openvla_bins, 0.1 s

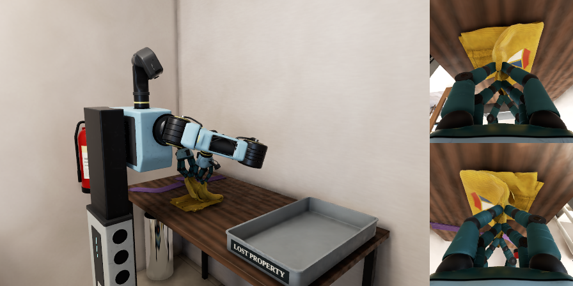R -62 172 1398, -17 89 43, -70 20 -68, 0, tips 19 -5 132, 19 11 132, -19 6 133, -19 -5 133. L -129 158 1477, 23 97 -3, 82 -18 54, 0, tips 19 4 132, 19 -13 131, -19 -5 132, -19 6 132. Base. Camera 562, 0 -98 -18

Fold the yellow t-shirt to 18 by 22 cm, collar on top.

124 135 127 129 127 126 0 128 128 128 128 128 128 128 128 128 128 128 128 124 135 126 129 131 127 0 128 128 128 128 128 128 128 128 128 128 128 128 128 128 128
